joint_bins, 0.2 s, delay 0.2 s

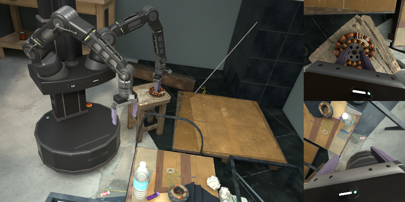R joints -31 55 -4 89 -20 48 44, 499 59 480, 0 0 -100, 0 -100 0, 110. L joints 73 39 -9 106 6 16 -55, 138 597 310, 0 0 -100, 48 -88 0, 41. Torso joints 331. Camera 1296 -472 1212, -63 56 -54, 62 78 9

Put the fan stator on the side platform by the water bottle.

128 128 128 128 128 128 128 255 127 125 127 131 128 129 128 131 128
